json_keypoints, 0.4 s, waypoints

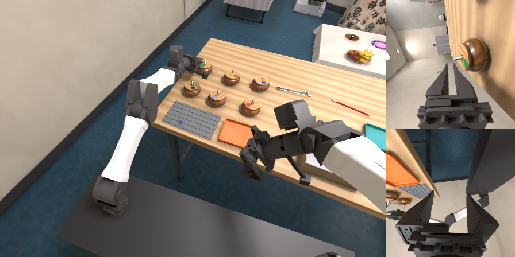R 276 -71 981, -2 64 -77, -96 20 19, 75. L 802 229 938, 94 -22 -26, -25 6 -97, 13. Camera 22 22 1495, 54 18 -83, 31 -95 0
{"right": {"points": [278.0, -148.0, 1073.4, 321.3, -80.7, 972.1, 230.0, -61.6, 990.4]}, "left": {"points": [689.2, 255.5, 969.1, 798.0, 230.3, 922.4, 806.3, 228.4, 954.2]}}

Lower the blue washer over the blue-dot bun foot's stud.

{"right": {"points": [277.8, -148.0, 1073.4, 321.1, -80.7, 972.1, 229.9, -61.6, 990.4]}, "left": {"points": [659.9, 245.0, 992.1, 764.9, 226.7, 933.0, 776.5, 215.5, 972.7]}}
